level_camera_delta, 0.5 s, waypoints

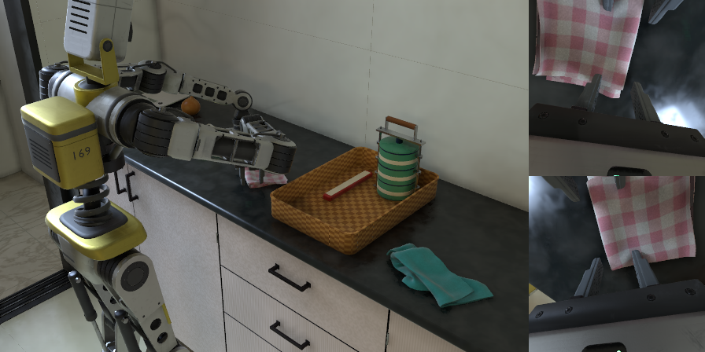R -60 938 1670, -4 97 23, 99 0 17, 46. L -81 939 1769, 3 97 -24, -98 -1 -17, 46. Base. Camera 962, -1 48 87, 100 2 0

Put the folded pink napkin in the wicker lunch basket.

R500509500500500500499 L500508501500501500500
